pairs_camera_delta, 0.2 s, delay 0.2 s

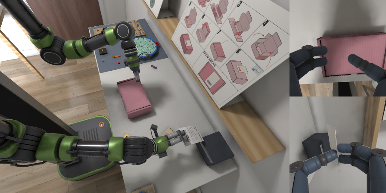R 166 168 581, 94 -20 28, 13 -55 -82, 0, tips 0 -8 130, 12 7 130, -12 7 130. L -38 -108 749, 14 49 86, 19 84 -51, 35, tips 0 27 129, 12 -26 130, -12 -26 131. Base. Camera 723, 3 -53 -85

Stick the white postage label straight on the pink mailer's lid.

R: position x=-76 y=-71 z=+31 rotation rx=+0.2 ry=+0.1 rz=-0.3 thumb thumb_x=+0 thumb_y=+1 thumb_z=+0 index index_x=+0 index_y=+0 index_z=-1 middle middle_x=+0 middle_y=+0 middle_z=+0 | L: position x=+0 y=+0 z=+0 grip=+1 thumb thumb_x=+0 thumb_y=+0 thumb_z=+0 index index_x=+0 index_y=+0 index_z=+0 middle middle_x=+0 middle_y=+0 middle_z=+0 | base forward=+0 left=+0 turn_left=+0.0
